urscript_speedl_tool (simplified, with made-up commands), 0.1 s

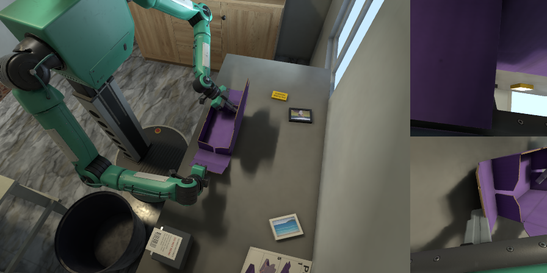R -80 928 395, 23 71 67, 22 -71 67, 0. L 66 951 726, 72 64 -26, 34 0 94, 2. Base. Camera 1812, -7 85 52, 100 9 0

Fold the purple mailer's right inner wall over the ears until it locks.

right: speedl(in_tool([0.001, 0.097, 0.011, -0.06, 0.02, 0.01]), a=5)
right: rq_move(223)
left: speedl(in_tool([0.000, 0.000, 0.000, 0.00, 0.00, 0.00]), a=5)
left: rq_move(255)
set_base([0.000, 0.000, 0.00])
